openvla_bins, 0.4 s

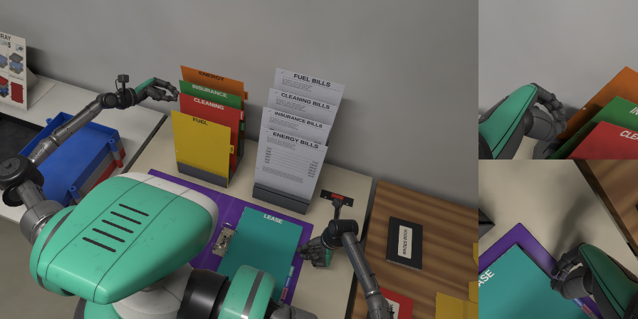R 201 293 1181, -77 29 57, 62 57 54, 3, tips 14 38 124, 22 57 125, 4 56 125, -10 41 63, -20 38 56. L -221 -216 1252, 90 30 32, -7 82 -57, 7, tips 15 -36 124, 23 -58 125, 6 -58 125, -10 -40 66, -21 -39 60. Base. Camera 1137, 2 -62 -78

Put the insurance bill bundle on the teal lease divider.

149 95 118 143 97 121 21 128 127 128 129 129 128 129 129 128 128 128 130 127 129 131 128 128 128 128 128 128 18 128 128 128 128 128 128 128 128 128 128 128 128 128 128 128 128 128 128
